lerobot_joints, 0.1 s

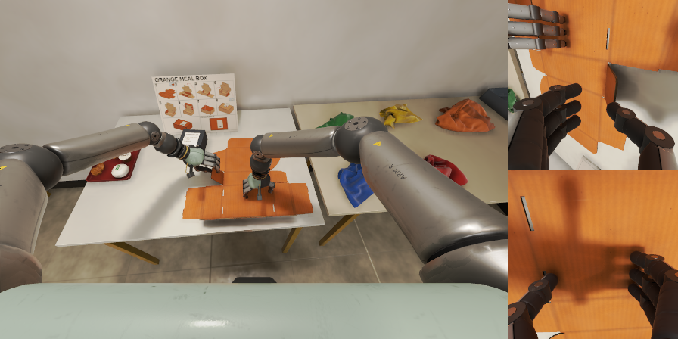R joints 78 3 -121 65 -54 -1 63, 544 -17 20, 5 2 -100, -7 100 2, 90, tips 0 -54 145, 23 53 147, 0 53 147, -23 53 147. L joints 71 41 -100 69 -40 22 33, 619 184 94, 12 -58 -81, 2 81 -58, 31, tips 0 26 145, 23 -23 147, 0 -23 147, -23 -23 147. Torso joints 840. Base. Head 0 54. Camera 121 2 777, 58 0 -81, 0 -100 0
{"right_j1.pos": 77.6, "right_j2.pos": 2.8, "right_j3.pos": -120.9, "right_j4.pos": 65.5, "right_j5.pos": -54.1, "right_j6.pos": -1.1, "right_j7.pos": 62.5, "right_grip.pos": 71, "right_thumb_x.pos": 0.0, "right_thumb_y.pos": -54.4, "right_thumb_z.pos": 144.9, "right_index_x.pos": 23.0, "right_index_y.pos": 53.1, "right_index_z.pos": 146.5, "right_middle_x.pos": 0.0, "right_middle_y.pos": 53.1, "right_middle_z.pos": 146.6, "right_ring_x.pos": -23.0, "right_ring_y.pos": 52.6, "right_ring_z.pos": 146.7, "left_j1.pos": 71.0, "left_j2.pos": 40.9, "left_j3.pos": -99.9, "left_j4.pos": 69.0, "left_j5.pos": -40.0, "left_j6.pos": 21.9, "left_j7.pos": 32.8, "left_grip.pos": 25, "left_thumb_x.pos": 0.0, "left_thumb_y.pos": 26.0, "left_thumb_z.pos": 145.1, "left_index_x.pos": 23.0, "left_index_y.pos": -23.0, "left_index_z.pos": 146.6, "left_middle_x.pos": 0.0, "left_middle_y.pos": -22.8, "left_middle_z.pos": 146.7, "left_ring_x.pos": -23.0, "left_ring_y.pos": -22.5, "left_ring_z.pos": 146.6, "t1.pos": 840.4, "forward.pos": 0.0, "left.pos": 0.0, "turn_left.pos": 0.0, "pan.pos": 0.0, "tilt.pos": 54.4}

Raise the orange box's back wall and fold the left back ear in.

{"right_j1.pos": 76.0, "right_j2.pos": 1.5, "right_j3.pos": -122.2, "right_j4.pos": 63.6, "right_j5.pos": -53.1, "right_j6.pos": -2.3, "right_j7.pos": 62.1, "right_grip.pos": 72, "right_thumb_x.pos": 0.0, "right_thumb_y.pos": -56.0, "right_thumb_z.pos": 145.2, "right_index_x.pos": 23.0, "right_index_y.pos": 63.7, "right_index_z.pos": 147.3, "right_middle_x.pos": 0.0, "right_middle_y.pos": 53.3, "right_middle_z.pos": 146.6, "right_ring_x.pos": -23.0, "right_ring_y.pos": 53.5, "right_ring_z.pos": 146.4, "left_j1.pos": 70.4, "left_j2.pos": 39.9, "left_j3.pos": -100.0, "left_j4.pos": 67.6, "left_j5.pos": -39.5, "left_j6.pos": 22.6, "left_j7.pos": 32.5, "left_grip.pos": 30, "left_thumb_x.pos": 0.0, "left_thumb_y.pos": 32.6, "left_thumb_z.pos": 146.7, "left_index_x.pos": 23.0, "left_index_y.pos": -22.8, "left_index_z.pos": 146.7, "left_middle_x.pos": 0.0, "left_middle_y.pos": -22.1, "left_middle_z.pos": 147.0, "left_ring_x.pos": -23.0, "left_ring_y.pos": -22.0, "left_ring_z.pos": 146.7, "t1.pos": 838.6, "forward.pos": 0.0, "left.pos": 0.0, "turn_left.pos": 0.0, "pan.pos": 0.0, "tilt.pos": 54.4}
